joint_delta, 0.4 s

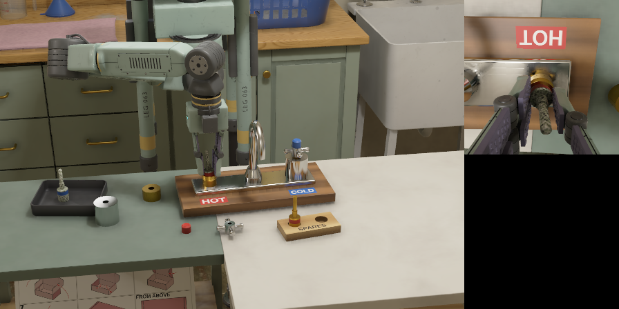R joints 67 106 -72 125 -67 95 -123, 589 -6 84, 0 0 -100, 7 -100 0, 22. Torso joints 596. Camera 2087 -123 838, -89 10 -44, 12 99 -2

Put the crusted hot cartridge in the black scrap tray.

R505526490496515479615489
